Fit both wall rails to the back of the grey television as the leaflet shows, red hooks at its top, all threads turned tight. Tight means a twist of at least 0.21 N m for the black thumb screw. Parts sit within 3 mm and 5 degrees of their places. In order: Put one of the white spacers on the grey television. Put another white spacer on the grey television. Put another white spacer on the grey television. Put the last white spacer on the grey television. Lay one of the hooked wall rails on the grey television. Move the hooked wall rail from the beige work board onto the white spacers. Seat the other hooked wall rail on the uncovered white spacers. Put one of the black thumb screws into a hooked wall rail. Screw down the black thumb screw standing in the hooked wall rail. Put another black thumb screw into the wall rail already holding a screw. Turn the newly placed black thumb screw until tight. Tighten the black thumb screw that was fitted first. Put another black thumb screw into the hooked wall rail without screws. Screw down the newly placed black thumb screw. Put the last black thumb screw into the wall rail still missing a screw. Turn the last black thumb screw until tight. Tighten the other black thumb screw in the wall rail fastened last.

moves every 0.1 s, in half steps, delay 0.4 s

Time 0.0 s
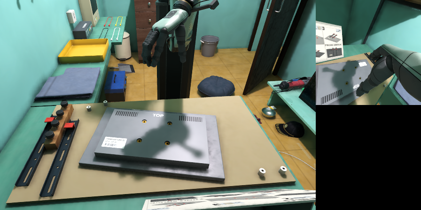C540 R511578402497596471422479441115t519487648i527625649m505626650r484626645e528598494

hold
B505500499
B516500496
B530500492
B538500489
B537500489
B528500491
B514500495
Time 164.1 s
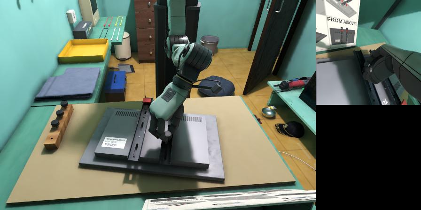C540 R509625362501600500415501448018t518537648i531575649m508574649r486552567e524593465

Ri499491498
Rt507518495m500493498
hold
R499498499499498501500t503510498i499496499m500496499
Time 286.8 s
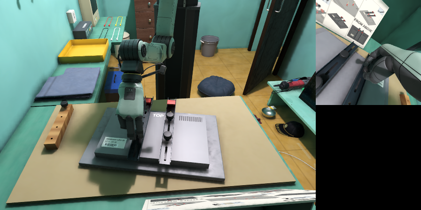C540 R484625365501600500484500401018t519538648i531575649m508574648r487550570e508596473

R500500497501572501500t503514496
R500500497500574500500t503513496m500496498
R500500497500578500500m500496499
R500500497501582501500t503514496
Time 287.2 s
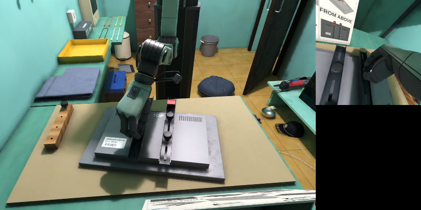C540 R484625365500600499437500423018t519537648i531575650m508574649r487552568e513597473

R500500497501584501500t503515496m500495498
R500500497501580501500t503513496
R500498497501548501500t501505499i500498500m500498500
R499498499501508501500t500499500i500501500m500500501
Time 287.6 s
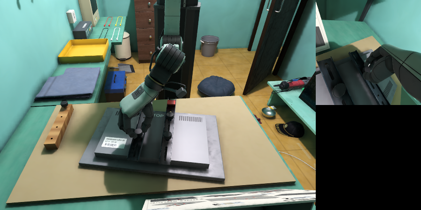C540 R485625365500600499405500469018t519537648i531575649m508574649r487552568e517593463

R500500500501466499500m500501500
R500500500501434499500t501500500i500501500
R499500501500422500500t500499500i500501500m500501499
R499500501497422500500t500498500i500502500m500502500
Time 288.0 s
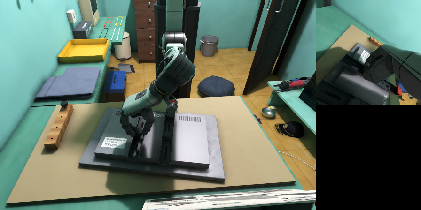C540 R485625365500600500401500513019t518537648i531575650m508575649r487552568e518584450

R499500501497424500500t500497500i500503500m500503500
R499500501500426500500i500502500m500502500
R499502501500430500500i500502500m500501500r500498504
R500502500499432499500m500501501r500497507
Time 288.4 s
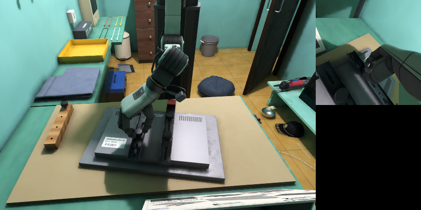C540 R485625365500600501406500465023t519534649i531577650m508577649r487552568e517591460

R501502501499432499500r500497508
R499500501499432499500i500501500r500499506
R499500501501432499500m500501500r500499505
R500500500501432499500r500500503
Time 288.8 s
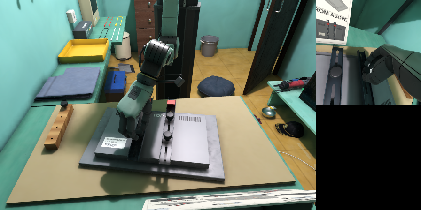C540 R484625365499600500439500421028t519532649i531579650m508579649r487551570e514596471

R500502500500432497500
R499502499500432497500i500501500r500500501
R497500500501430499500t501504500i500497500m500496500
R499500501501426499500t501505500i500496500m500495500
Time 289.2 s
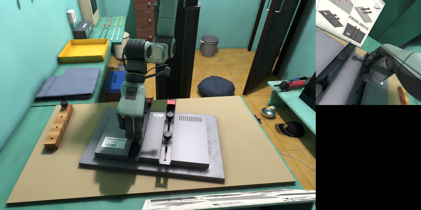C540 R484625365499600500487500401029t519532649i531580650m508580650r487548578e509596473

R500500500501428499500i500496500m500495500
R499500499501448499500t500500501i500496500m500497500
R500498500501472499500t500509497i499497499m500497498r500500499
R501500501501500499500t502520493i498492497m499492496r500500496
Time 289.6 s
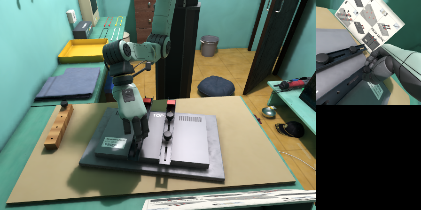C540 R484625365499600500540500408026t519534649i531579650m508579650r487548580e502593468

R501500501501526499500t502524492i498491497m499491496
R501498501500550500500t502521493r500500496
R503498500500568500500t503522493i499489497m500491497r500500497
R503498500500574500500t503521493i499490497r500500497
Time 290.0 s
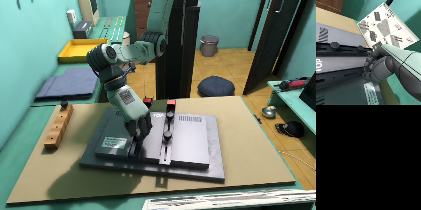C540 R484625365500600500567500425020t520537648i531576649m508574649r487548579e496587460

R503500500500572500500t503520493m500492497r500500497
R503500500499570501500t503519494i498492497r500501497
R503498500499570501500t503518495i499493498m500493498r500501497
R501498499500570500500t503517495m500494498r500501497
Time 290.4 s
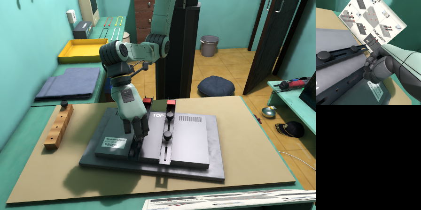C540 R484625365500600500531500405017t519538648i531575649m508574649r487548574e501592467

R503500497501568501500t503516495
R503500497501568501500t503515495r500501498
R503500497500570500500t503515496i498494498m500494498r500502499
R503500497500572500500t503514496m500495498
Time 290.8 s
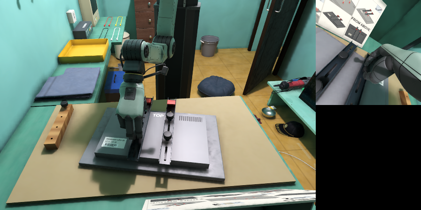C540 R484625365500600500479500402018t519538648i531575649m508574649r487549570e508596473

R503500497501574501500
R503500497501576501500
R500500497501578501500t504515496
R500500497501580501500
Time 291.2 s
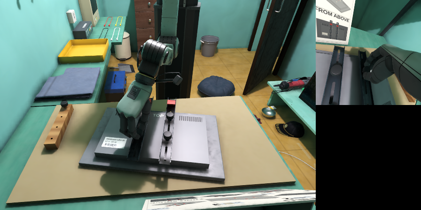C540 R484625365501600500432500426018t519537648i531575649m508574649r487551568e513596472

R500500497501582501500
R500498497501572501500
R500498497501542501500
hold
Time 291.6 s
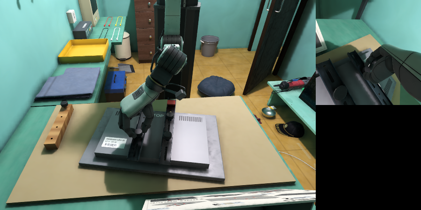C540 R485625365500600499403500476018t519537648i530575649m508574649r487552568e517592462

hold
R499498499500492500500t503514496
R499498499500480500500t501506498i500497499m500498499
R499500499500456500500t499500500i501500500m500501500
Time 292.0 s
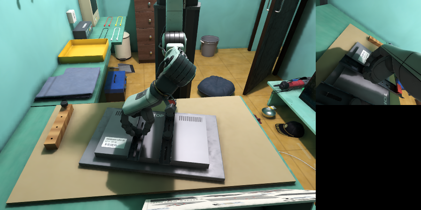C540 R485625365500600500401500517018t519537648i530575649m508574649r487552568e518584449

R499500499500430500500t499499500i500501500
R500500500500420500500m500501500
R499500501499422499500t500500499i499502500
R499500501499424499500t500499500i500502500m500502500
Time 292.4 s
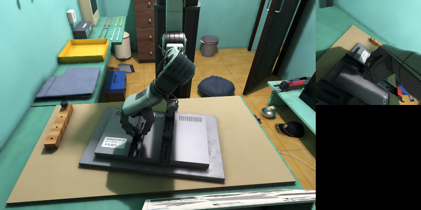C540 R485625365500600500400500506019t519537648i530576649m508574649r487552568e518585451

R499500501500428500500t500498500i500502500m500503500
R499502501500430500500t500498500i500501500m500502500
R500502500499432499500t500499500i500499500
R500502500499432499500t500499500i500500501m500501500r500499503
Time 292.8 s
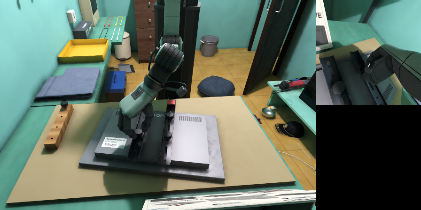C540 R484625365500600500414500449023t519535648i530577649m508576649r487552568e516593464

R499500501499432499500i500501500m500502500r500499506
R500502503501432499500i500502500r500499506
R499502501501432499500t501499500r500499506
R499502499500432497500r500498505
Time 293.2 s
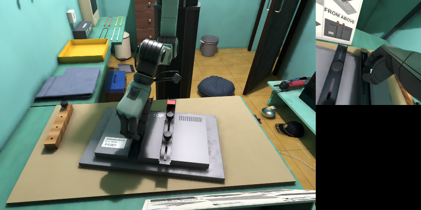C540 R484625365500600500452500412026t519533648i530578649m508578649r487552568e513596472

R500500500500432497500t501500501m500500501r500498505
R499500501501428499500t500504500i501497500m500497500
R499500501501426499500m500496500
R499500499501430499500t500505500i500496500m500495500
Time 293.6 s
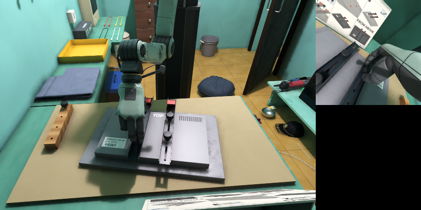C540 R484625365499600500502500400029t519532648i530580650m508580649r487550576e507596472

R500500500501452499500i500496500
R500500500500478497500t500507498i499498499m500498499r500501499
R501500501501506499500t502518494i499493498m500494497r500500497
R501500501500532500500t502522492i498491497m500492496r500500496
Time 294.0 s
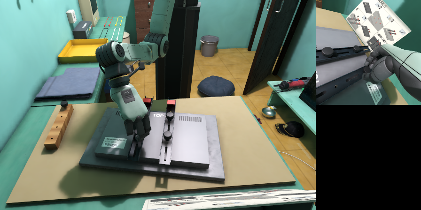C540 R484625365499600500554500416023t520535648i531577650m508577649r487548580e500591465

R503500500500554500500t502519493
R503498500500570500500t502520494i498490498m499491497r500500496
R501498499500574500500t502521494i499490497
R501498499500572500500i499490497r500500497
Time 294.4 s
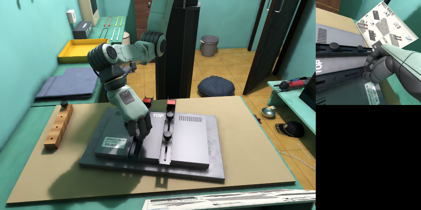C540 R484625365500600500562500421018t519538648i531576649m508575649r487548578e496588460

R501500499500570500500t503519494i499491497m500492497r500501497
R501500499499570501500t503517495i499493498m500494497r500501497
R501500499500570503500t503514496i499494498m500495498r500501497
R501500499501570501500t502513496i499495498r500501497
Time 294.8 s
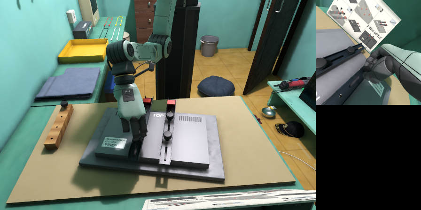C540 R484625365501600500516500401017t519538648i531575649m507574649r487548573e503594469

R501500499500570500500t502512497m500496499
R501500499499572501500i499495499r499502499
R501500499500572503500
R501500499501574501500m500495498
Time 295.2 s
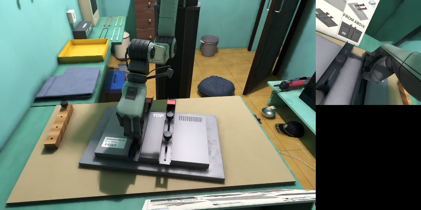C540 R484625365500600500464500407018t519538648i531575649m508574649r487550569e510597474

R500500497501576501500
R500500497501580501500t502510497m500496498
R500500497500582500500i499496499m500497499
R500500497500582500500
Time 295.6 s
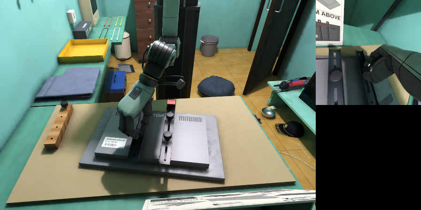C540 R485625365500600500421500438018t519538648i531575650m508575649r486552568e515596470

R500500497501568501500
R500498500501536501500t504512497i499495498m500495498
R500498500
hold
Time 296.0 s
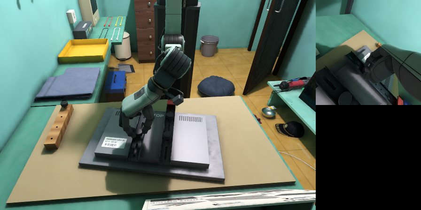C540 R485625365501600499400501494018t518537648i531575650m508575649r486552568e518589457

Rt505513497m500494498
R499498499500498500500t503507498i499497499m500497499
R499500499500494500500t500501500i500499500m500499500
R500498500500488500500t500499500i500501500m500501500
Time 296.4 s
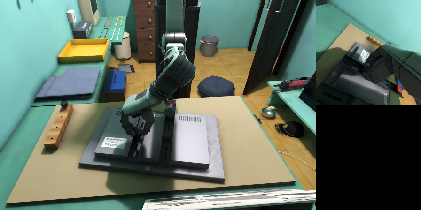C540 R485625365500600500401500517018t518537648i531575649m508575649r486552568e518584449

R500496500500480500500
R500494500500472500500t500499500i500501500m500501500
R500490500500464500500i500501500m500501500
R496486504500460500500t500496500i500504500m500505500
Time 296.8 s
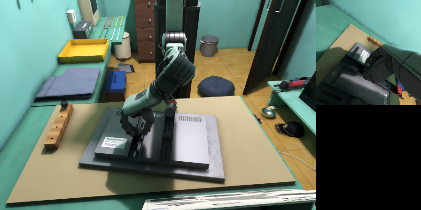C540 R485625365500600500401500514020t518536648i531576649m508575650r486552568e518584449

R488482508500458500500t501494500i500506500m500507500r500498505
R475484516500458500500r500499506
R456490528500462500500t501497500r500499506
R436496539500470500500i500501500r501499506
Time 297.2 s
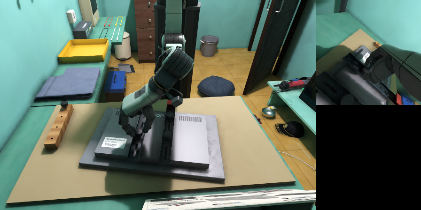C540 R485623365500600500401500490023t518535649i531577649m508577650r486552568e518587454

R422500548499474499500r501498505
R415504553499476499500r500499504
R411506554500478500500
R411506554500480500500r500500501
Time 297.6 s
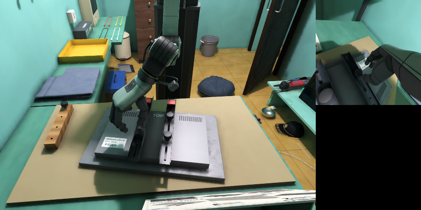C540 R477621369500600500408500461035t519529649i531583649m508584650r486550574e515593464

R411506554499480501500
R411504554499478501500
R411504554501478501500
R411504554501478501500
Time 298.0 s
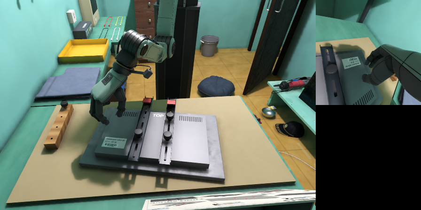C540 R458621381501600500417501445035t519529649i531583649m508584650r486549579e508597475

R412506553500478500500
R412506553499478501500
R411504554499478501500
R411504554500478500500
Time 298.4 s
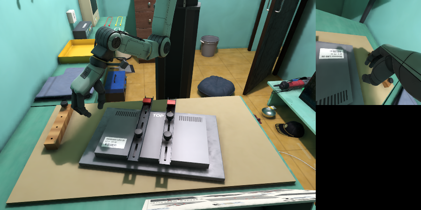C540 R438622393500600500427500431035t519529649i531583649m508584650r487548580e502598482

R411504554501478501500
R416504551501480501500
R425504545500482500500
R440502537500484500500
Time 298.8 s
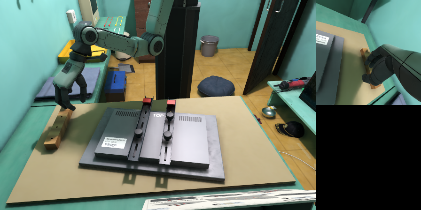C540 R418624404500600499441500420035t519529649i531583649m508584650r487548580e494597485

R458502526499490501500
R477500514500494503500
R492500506501498501500
hold
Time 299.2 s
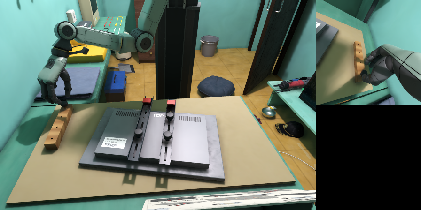C540 R400625415501600500454500411035t519529649i531583649m508584650r487548580e481593486

hold
hold
R510506495
R519512490
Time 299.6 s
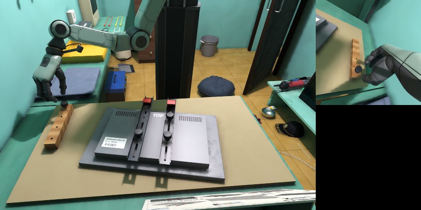C540 R395625418500600500457500410035t519529649i531583649m508584650r487548580e477591486

R522518487500498500500
R519520488
R514522494
R507522498t500501500m500498500
R501516499t500505500i500496500m500495500
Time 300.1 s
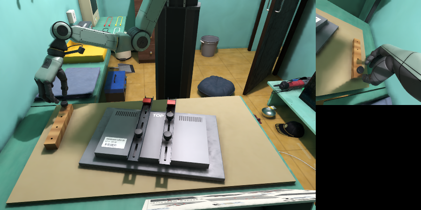C540 R398626417500600500457500410035t519529649i531583649m508584650r487548580e478592487

R500510500i500493500
R500504500t500504500i500497500m500495500
Rt500504500i500496500m500495500
Ri500496500m500496500
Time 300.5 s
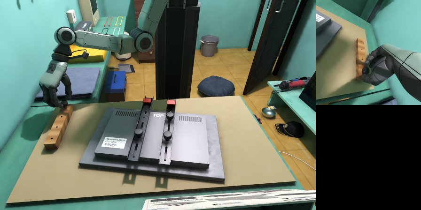C540 R401631415500600500458500409035t519529649i531583649m508583650r487548580e481593487

Rt501500500i500501500m500499500
Rt501508498i499498499m500496498r500500498
R500494500t501513496i499496498m500495497r500500496
R500488500t500511497i499496499m500495498
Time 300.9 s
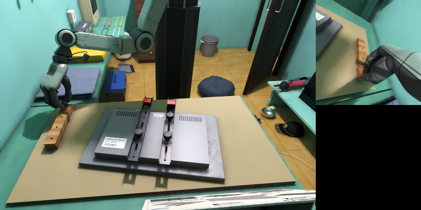C540 R401632415500600500458500409023t519535649i531578650m508577650r487548580e481593487

R500478500t500512497i499495499m500494498r500500496
R500468500t501514496i499494499m500492497r500500497
R500458500t501515495i499493498m500491496r500500497
R504448498500498500500t501516496i499492498m499490497r500501497
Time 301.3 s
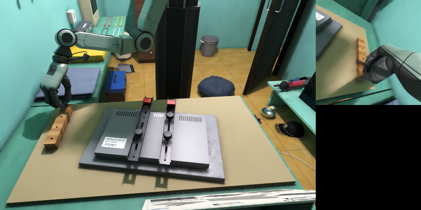C540 R401632415500600500458500409019t520537648i531576649m508576649r487549577e481593487

R517444496500492500500t501514496m499491497r500501497
R532444491500486500500t501515496r500501497
R553450483501478499500i499493498r500501497
R572458476501470499500
